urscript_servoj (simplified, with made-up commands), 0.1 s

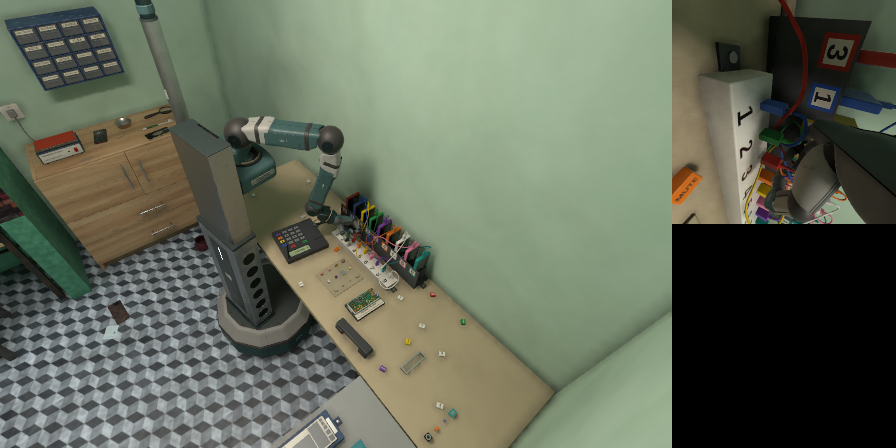R joints 58 81 117 -80 -71, 284 -406 65, -15 -83 -54, 99 -15 -5, 12, tips 18 27 107, 17 66 108, 6 43 74. Torso joints 806. Base. Camera -542 -1028 1249, 51 46 -73, 68 -73 1
servoj([1.0076, 1.4131, 2.0398, -1.3995, -1.2422])
rq_move(223)
set_thumb([0.018, 0.027, 0.107])
set_index([0.017, 0.066, 0.108])
set_middle([0.006, 0.043, 0.074])
set_torso([0.806])
set_base([0.000, 0.000, 0.0000])

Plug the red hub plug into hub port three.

servoj([1.0074, 1.4016, 2.0498, -1.3993, -1.2425])
rq_move(226)
set_thumb([0.018, 0.028, 0.107])
set_index([0.017, 0.065, 0.108])
set_base([0.000, 0.000, 0.0001])
